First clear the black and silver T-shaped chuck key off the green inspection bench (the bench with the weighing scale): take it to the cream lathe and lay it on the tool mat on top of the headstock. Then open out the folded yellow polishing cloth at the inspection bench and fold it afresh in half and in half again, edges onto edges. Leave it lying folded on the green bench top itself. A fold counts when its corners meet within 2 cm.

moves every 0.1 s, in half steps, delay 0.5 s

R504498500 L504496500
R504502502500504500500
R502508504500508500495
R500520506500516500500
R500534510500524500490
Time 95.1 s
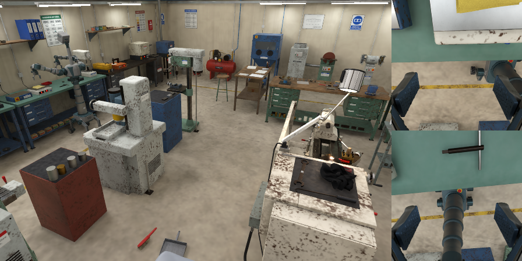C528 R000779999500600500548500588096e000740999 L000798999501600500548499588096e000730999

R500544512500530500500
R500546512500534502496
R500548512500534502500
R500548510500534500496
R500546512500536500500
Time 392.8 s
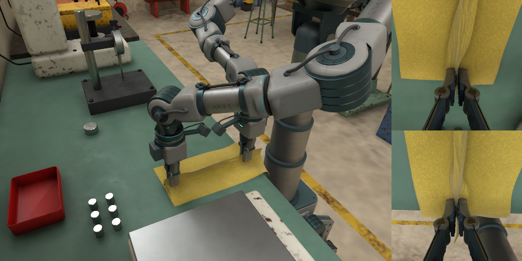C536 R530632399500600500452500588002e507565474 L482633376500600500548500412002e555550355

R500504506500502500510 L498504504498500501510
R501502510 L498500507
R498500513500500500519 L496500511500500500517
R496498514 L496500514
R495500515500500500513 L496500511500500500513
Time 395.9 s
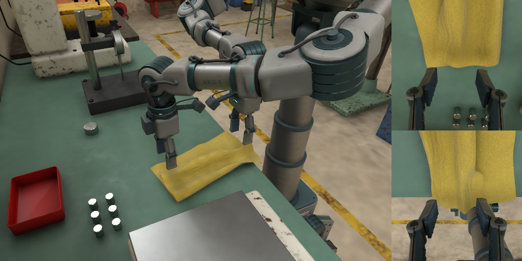C536 R527618405500600500456500590053e498560480 L479619383500600500544500410053e552545355

R501518510 L517518507500466500500
R502518511500496500497 L517518507500464500500
R501520510500496500500 L518520508500464500500
R501520510500496500500 L516520510500464500500
R501520510501496502500 L515520508501468502500
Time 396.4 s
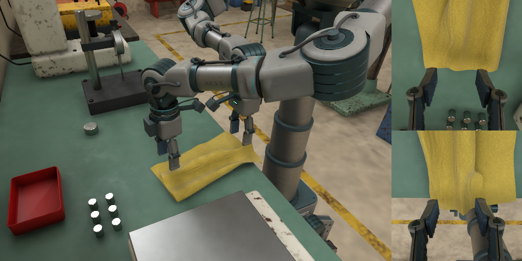C536 R527621406500600501454499589047e499561480 L480622383500600500556500417056e553546355

R499522508 L511522506501474502500
R501524504 L508524506500484500500
R501526504500500500497 L505526503
R501526504 L503526503500498500500
R501524504 L503524503
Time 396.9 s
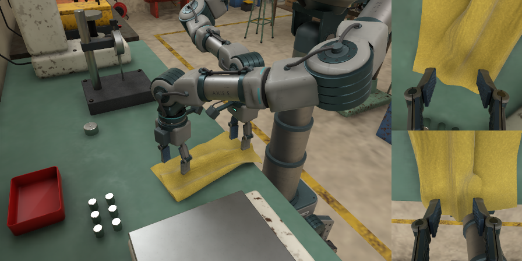C536 R527626408500600501452499587044e499563481 L484627384500600500578500438056e555549354

R501516502 L501516502
R501510502 L501510502
R501504502500500500508
R501504504500500500500
L500502503500500500497
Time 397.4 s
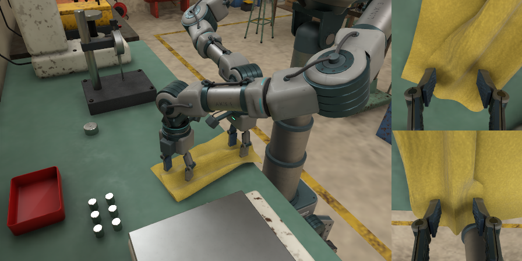C536 R527635409499600502451498587044e502566482 L486636385499600501584501446056e556554356

L501502502500500500509
hold
L501502502
hold
hold
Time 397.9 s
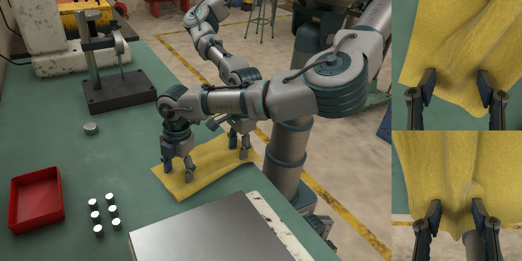C536 R527636409499600501451499587042e502567482 L485637385499600500584501446056e556555357

R500504503500500500506 L500502503498500501506
R500504503500500500511 L497504505498500501512
R501506504 L495502507500500500500
R502504506501500502510 L494502505500500500506
R501504504 L495502507
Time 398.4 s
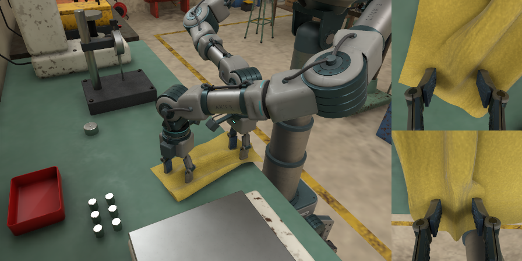C536 R527636409499600501451499587042e502567482 L485637385499600500584501446056e556555357

R501504502500500500506 L497502505500500500505
L497502505
R501502504500500500506 L494502505500500500506
R501504504 L494502505
R500504503 L495502507
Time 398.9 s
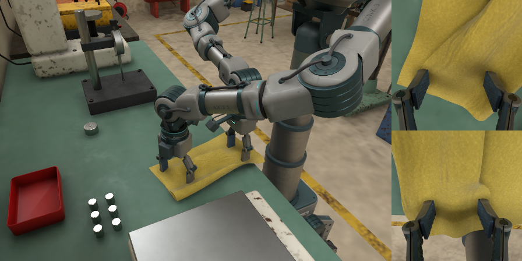C536 R527636409499600502451498587060e502567482 L484638386499600500585500447074e555556358

hold
R501502502500500500497 L500500503
R501502502500500500496
hold
hold
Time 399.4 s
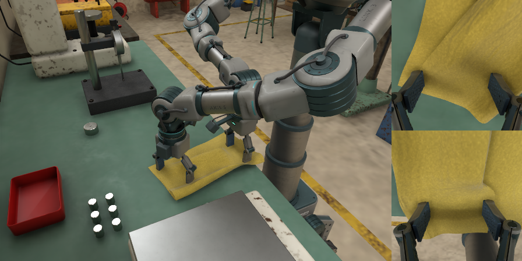C536 R527637409499600502451498587072e503567482 L483639387500600500585500447085e553556360

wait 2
R501500504 L501496502
R500494503 L501490502498502501497
R500486503e492490499 L500482500498506501500
R500480503499500498495 L498476501500510500490
R501480504 L497476500500520500500
R501484504500500500492 L496480498500528500481
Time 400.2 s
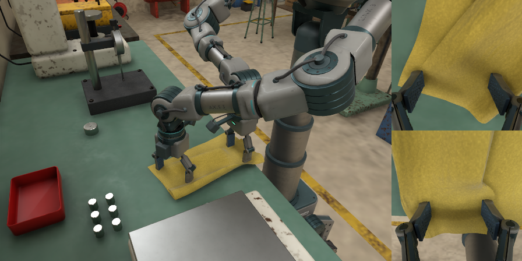C536 R527637409499600502451498587069e503567482 L482639387500600500584500446085e553556360

R501486502 L495484497500532500500e489484502
R501488502500500500495 L495486497499534498485
R501488502 L492484497500536500500
R501492504 L494488500500534500494
R501498504 L496496498498528501500
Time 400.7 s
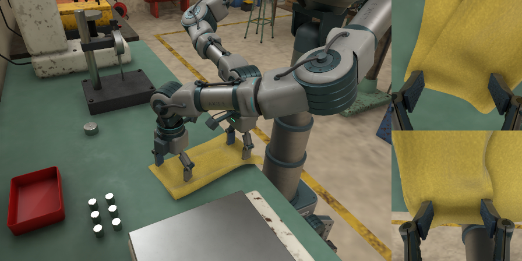C536 R527634409500600501451499587062e501565482 L482635386499600500578500437079e553554359

R503508503 L496506498500520500500
R503516503 L499516498500512500500
R501520502498500501497 L501520502
R500516503 L503518503
R503510503500500500500 L500510503
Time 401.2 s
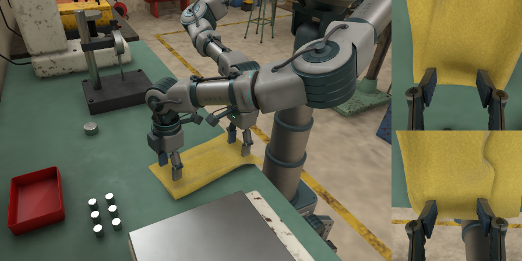C536 R527632409500600501451499587055e500565482 L480632385500600500555500416053e551551359

hold
R500504503
R500504503 L501504502500500500500
hold
R500504503500500500496 L501502502500500500496
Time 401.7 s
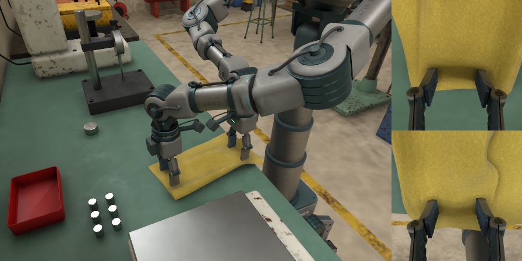C536 R527636409499600501451499587052e502566482 L479636384500600500548500412053e550553361

R500502503
R500502503500500500493 L503500503500500500493
R500502503 L501500502
R501502504500500500497 L501500502500500500497
hold
R500502503500500500496 L504500502500500500496
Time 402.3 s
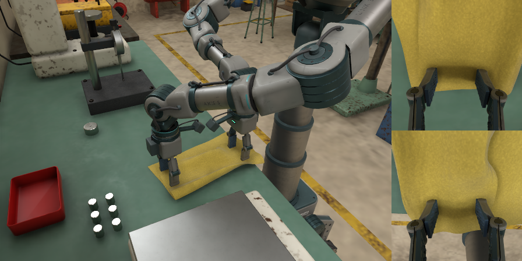C536 R527636409500600501451499587052e502566482 L479636384500600499548500412052e550553361

L501500502
R503502503500500500496 L501500502500500500497
R501502502
R500502503500500500497 L503500503500498500496
L501500502
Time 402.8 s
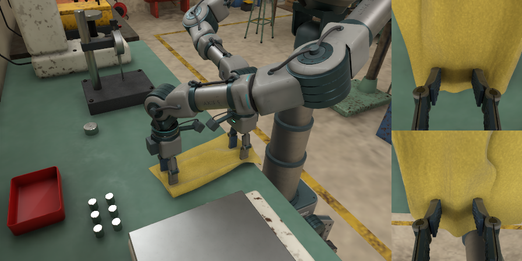C536 R527636409500600501451499587043e502566482 L479636385500600499547500412042e550553361

R503502503500500500493 L501500502500500500494
hold
R500502503500500500495 L504500502500500500494
L501500502
R503502503500500500490 L501500502500500500490
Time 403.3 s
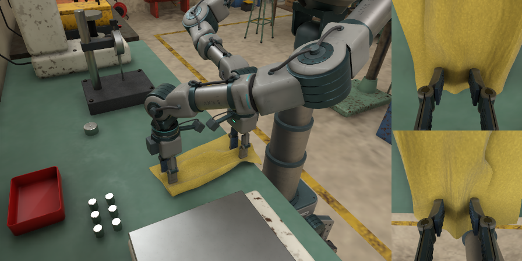C536 R527635409499600501451499587033e502566482 L479636385500600499548500412032e551553361

R500502503 L501500502500500500490
R500502503499500498493 L503500503499500498493
L501500502
R503502503500500500500 L501500502500498500495
hold
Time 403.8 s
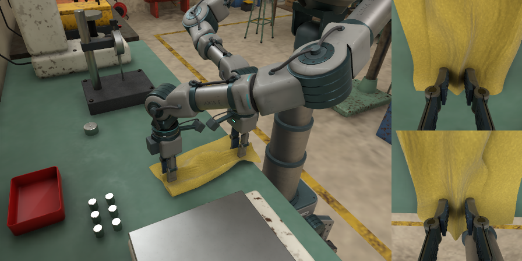C536 R527635409499600501451499587022e502566482 L479636385499600500547500412021e551553361

R501502502 L504500502500500500500
hold
hold
hold
R501496502 L501494502
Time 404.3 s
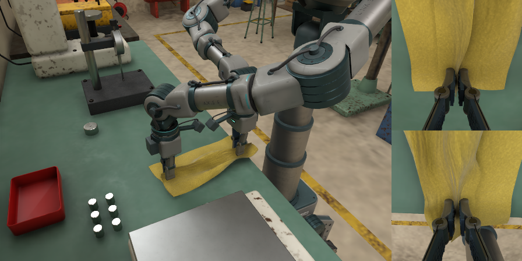C536 R527635409500600501451499587005e502566482 L479636385500600500548500412003e551553361

R501488502 L503486500
R502476499499502498500 L503474497
R503466497 L506464495
R506460495498502501500 L511458491
R508456491 L512456487
R510456487e494478481 L511456482
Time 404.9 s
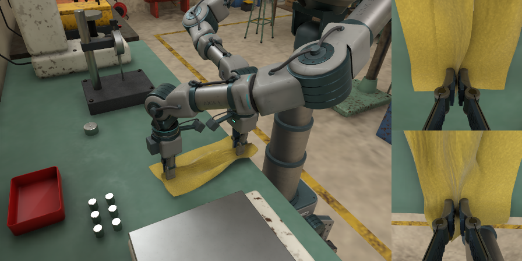C536 R527635409500600501451499587005e502566482 L479636384500600500547500412003e551553360

R511460485 L513460481e509476479
R506470489 L511468485
R505478496 L506476492
R503488500 L504488499
hold
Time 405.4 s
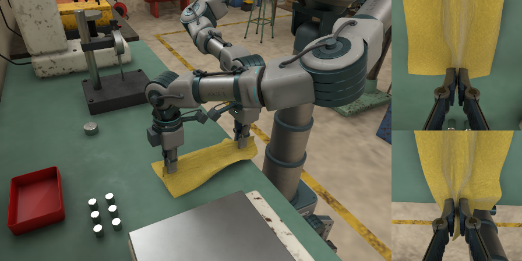C536 R528626406500600500452500588005e501564481 L481626381499600500548500412003e553549356

hold
hold
hold
hold
hold
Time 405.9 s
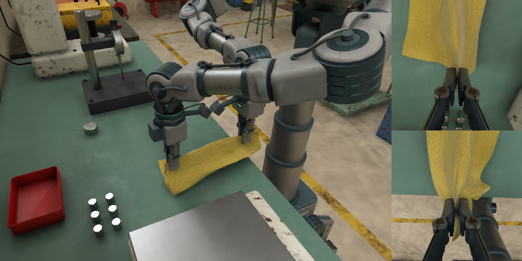C536 R529620404500600500452499588005e500560478 L483621378500600500548500412003e556544351

R497502497 L497500500
R491510492 L492506494
R485518486 L485512486
R480526480 L480516480
R480530477 L479518479
R482530479 L480516480
R484528482 L486512483
R490526485 L490510488
R494524490 L492508491
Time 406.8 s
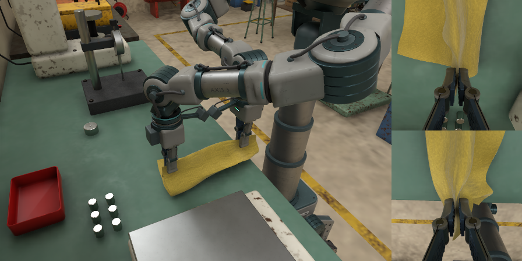C536 R526624401500600501452499588005e502561476 L480623376500600500548500412003e554546354

R496522493 L495504494
R497516497
R498508501500500500509
hold
hold
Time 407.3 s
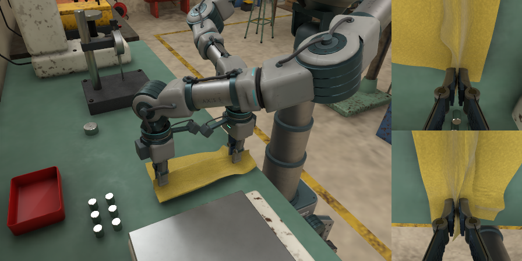C536 R522632396500600501452499588005e506562472 L476628371500600500548500412003e551547357

hold
R501502504498500501510
hold
hold
hold
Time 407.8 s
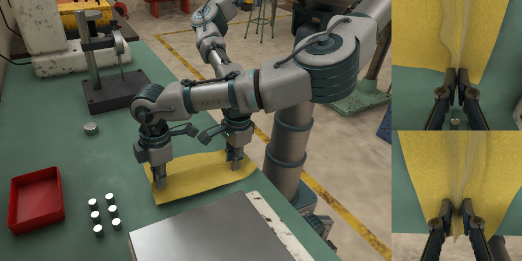C536 R521635394500600501452499588014e508563471 L475628370500600500548500412003e551548358

R501502504499502498510
hold
R500502506500500500500
hold
R500502503500500500509
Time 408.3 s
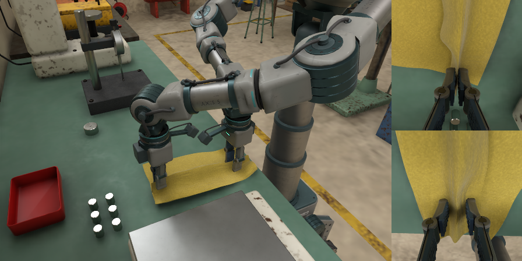C536 R522635394499600500452499588024e508563471 L475628370500600500548500412003e551548358

hold
R501502504
hold
R501502504500500500510
R501504504
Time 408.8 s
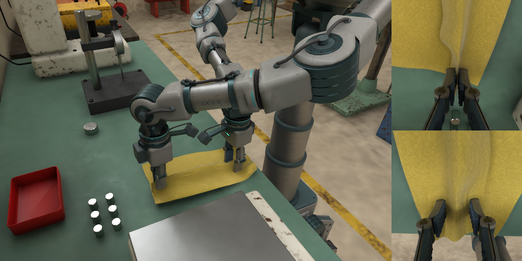C536 R522635394500600500452500588036e508564471 L475628370500600500548500412003e551548358

R501504504500500500507
hold
hold
R501498504
R501494504500500500497
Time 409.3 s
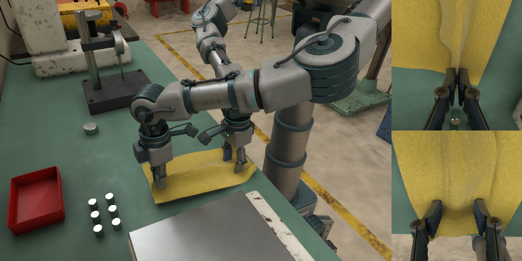C536 R521636394500600500452500588051e508564471 L475628370500600500548500412003e551548358

R502486506500500500496
R508474509
R513464512
R517460514e484484503
R520458514
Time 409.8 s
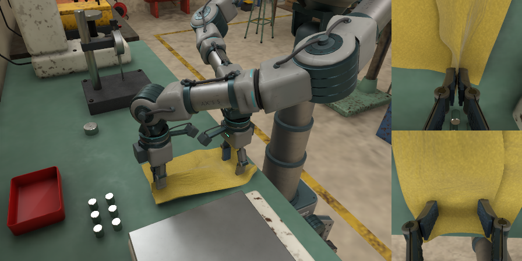C536 R522636394500600500452500588058e508564471 L475629370500600500548500412003e551548358

R520462514
R513470512
R511480509
R505488506
R503494503
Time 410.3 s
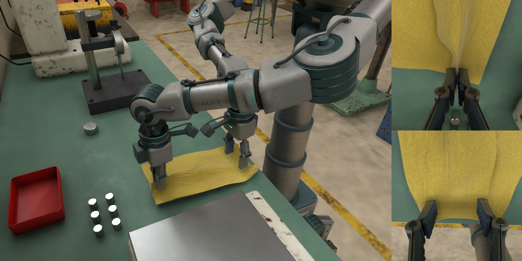C536 R524630396500600500452500588055e505562473 L475628370500600500548500412003e551548358

hold
hold
R503510500500502500497
R503524497500506500500
R503538497500508500500
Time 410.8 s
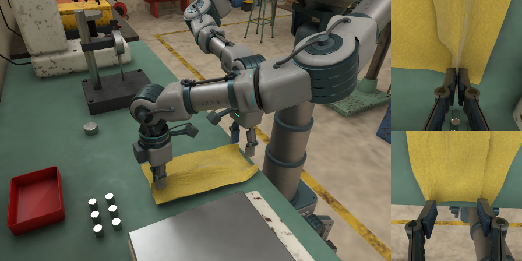C536 R527623398500600500452500588055e503560474 L475628370500600500548500412003e551548358

R500544497500510500500
R502540499
R501530502498502501500
R503518503
R501508502
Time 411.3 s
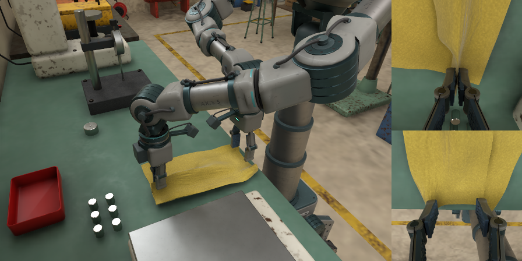C536 R527629397500600501455499590052e506562473 L475628370500600500548500412003e551548358

R500504503
hold
R500504503 L500498500
hold
hold
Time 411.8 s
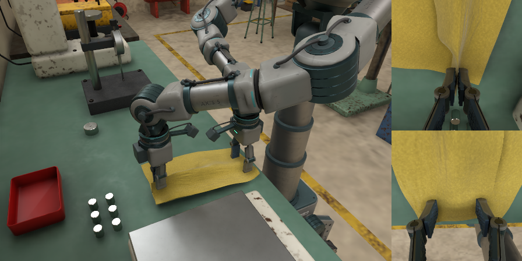C536 R527636397500600501458499591052e509565473 L475628370500600500548500412003e551548358

R500502503500500500496
R500500503500500500492
hold
R501502504500500500497
hold
R498502504500502500496
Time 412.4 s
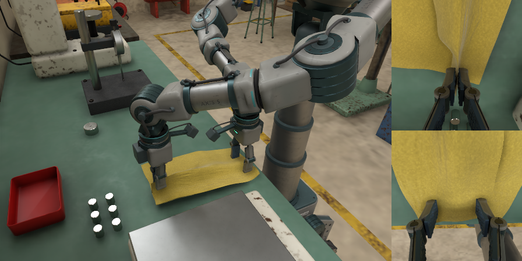C536 R527636397500600501458499591053e509566472 L475629369500600500548500412003e550548358

R498500504
R501500504500500500496
hold
R498502504500500500496
R498500504
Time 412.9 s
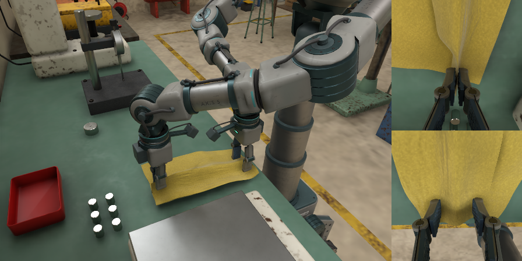C536 R528636397500600501458499591043e509565472 L475629369500600500548500412003e551548358

R500500506501500502494
hold
R500500503500500500495
hold
R501500504500500500490
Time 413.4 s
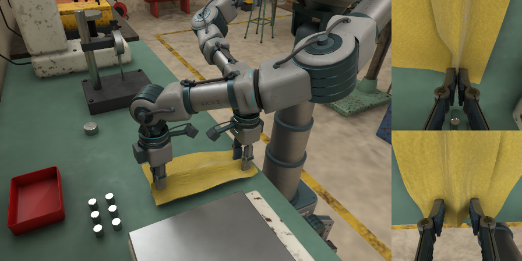C536 R527635397500600500458500591032e509565472 L475629369500600500548500412003e551548358

R500500506
R498500504500500500493
hold
R501500504
R501500504
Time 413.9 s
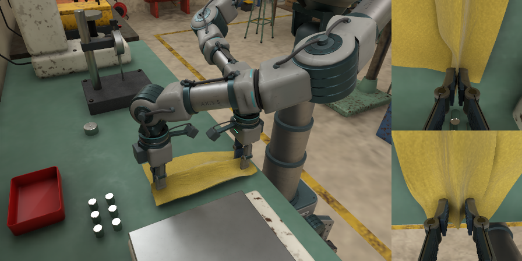C536 R527635397500600501458499591019e509565472 L475629369500600500548500412003e550548358

R498500504
hold
hold
hold
R498500507501500502509
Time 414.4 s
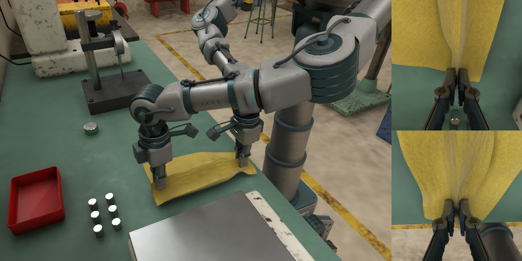C536 R527635397500600501458500591006e509566473 L475629369500600500548500412003e550548358

R496502511501500502519
R495502512
R495502512500500500512
R496502514
R496504514501500502512
R496504514
R496504514500500500511e494496502
R496504514
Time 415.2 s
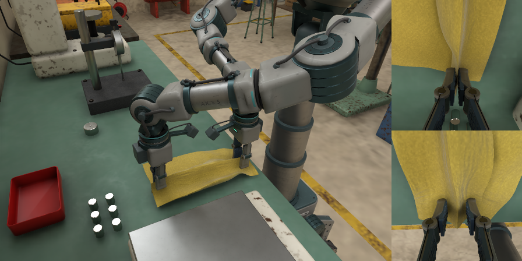C536 R527635398500600501458499591025e508566473 L475628369500600500548500412003e550548358

R495504512503500500510
R495506512
R496504511501500502511
R496506514
R496506514500502500510
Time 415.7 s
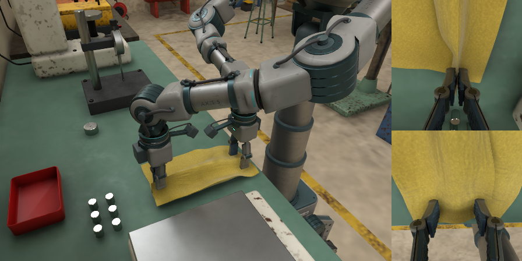C536 R526636400499600501458499591053e506566476 L475628369500600500548500412003e550548358

R496506514
R496506511503500500509
R496506511
R498504510501500502507
R496506511
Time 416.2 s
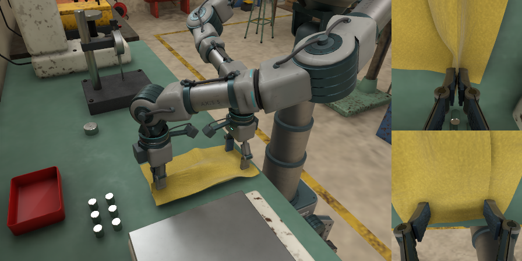C536 R525637402499600501458499591075e505566478 L475629369500600500548500412003e550548358

R498504510
hold
hold
R498498504
R498492504500500500496
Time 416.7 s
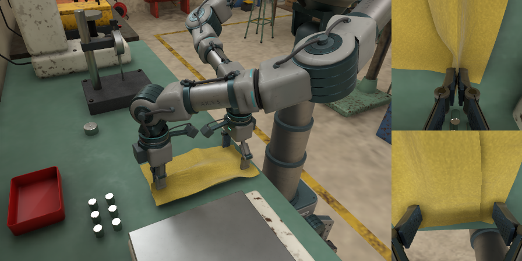C536 R524639405499600502459498591096e504567479 L475629369500600500548500412003e550548358

R501482504 L501496504
R503472503499500498490 L501496507
R504462502 L499498511
R506456500500500500489 L496500514
R507454499 L496500514
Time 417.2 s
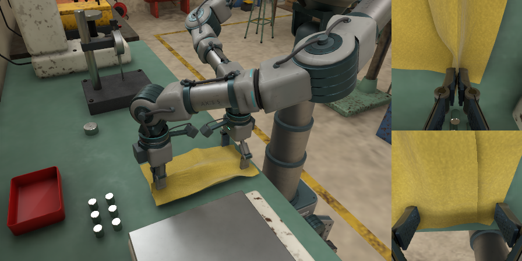C536 R523639405499600501459498591096e504567480 L475629369500600500548500412003e550548358

R507456499500500500494 L496500514500498500500
R506464500 L498498510
R504476502 L498498507
R503488500
R501494502 L501496504
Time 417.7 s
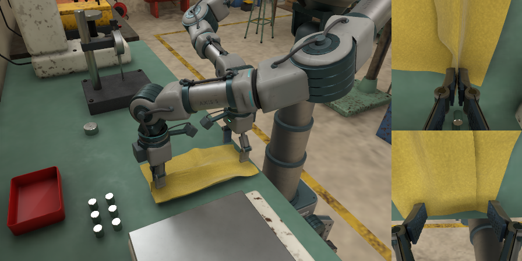C536 R524631405500600500459500591074e501564480 L474629371500600500548500412003e549548359

hold
hold
hold
R500496500497500503497 L503488503500502500500
R496494495495500507492e496490493 L504478505
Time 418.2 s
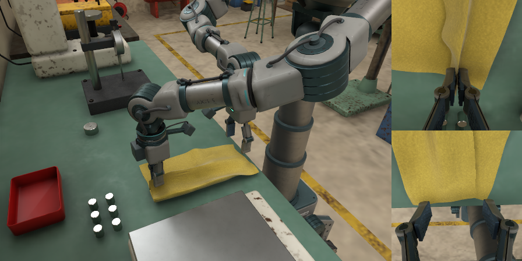C536 R525624404500600500459500591070e500562480 L473630373500600500548500412003e549549360

R494490490495500512500 L505464509500504500500
R491486487493500517494 L506454510500506500500
R490486485492500518500 L506448510500506500500
R490486485490500516500 L506448510502506499500
R492488488492500515500 L505458509
R496492493495500510500 L504474507500502500500
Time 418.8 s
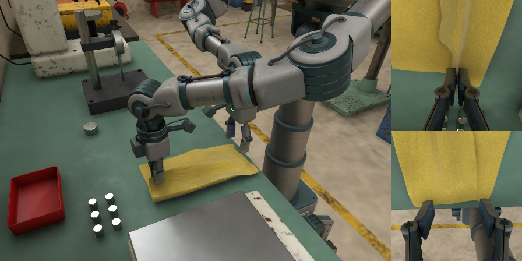C536 R524624403495600498459500591062e500561479 L474626373500600500547500412003e549547358

R499494498 L502486506
R498496501498500501497
R500496503498498501497
hold
R501498504500500500500
